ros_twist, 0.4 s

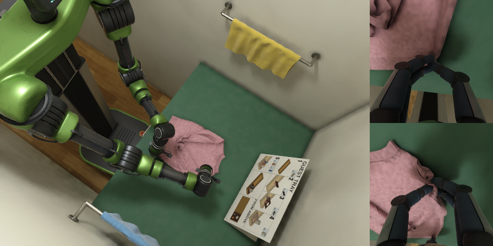R 651 -79 831, -1 3 -100, 0 -100 -3, 0, tips 0 -5 141, 12 7 144, -12 9 145. L 389 -60 829, 1 7 -100, -17 -98 -7, 0, tips 0 1 140, 12 -2 144, -12 -3 144. Base. Camera 537 -327 2170, -6 34 -94, 91 40 9

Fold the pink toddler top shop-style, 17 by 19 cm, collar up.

right_twist: {linear: {x: 0.003, y: 0.028, z: 0.038}, angular: {x: -0.05, y: -0.01, z: 0.00}}
right_gripper: {position: 0.000}
right_thumb: {thumb_x: 0.000, thumb_y: 0.000, thumb_z: 0.000}
right_index: {index_x: 0.000, index_y: 0.000, index_z: 0.000}
right_middle: {middle_x: 0.000, middle_y: 0.000, middle_z: 0.000}
left_twist: {linear: {x: -0.001, y: 0.020, z: 0.027}, angular: {x: -0.09, y: 0.02, z: 0.11}}
left_gripper: {position: 0.000}
left_thumb: {thumb_x: 0.000, thumb_y: 0.000, thumb_z: 0.000}
left_index: {index_x: 0.000, index_y: 0.000, index_z: 0.000}
left_middle: {middle_x: 0.000, middle_y: 0.000, middle_z: 0.000}
cmd_vel: {linear: {x: 0.000, y: 0.000}, angular: {z: 0.000}}
